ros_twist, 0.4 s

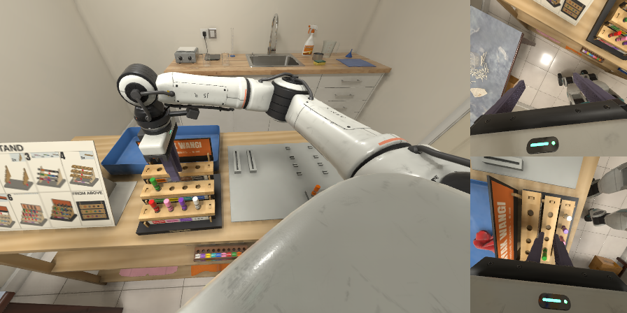R 482 -89 191, 1 0 -100, -85 53 -1, 25. L 380 330 324, 0 0 -100, 0 -100 0, 128. Base. Head -37 45. Camera 135 -49 562, 56 -43 -71, -60 -80 0

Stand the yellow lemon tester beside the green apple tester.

right_twist: {linear: {x: -0.133, y: -0.189, z: -0.024}, angular: {x: 0.01, y: 0.00, z: -0.01}}
right_gripper: {position: 0.029}
left_twist: {linear: {x: 0.000, y: 0.000, z: 0.000}, angular: {x: 0.00, y: 0.00, z: 0.00}}
left_gripper: {position: 0.128}
cmd_vel: {linear: {x: 0.000, y: 0.000}, angular: {z: 0.000}}
head: {pan: 0.00, tilt: 0.00}
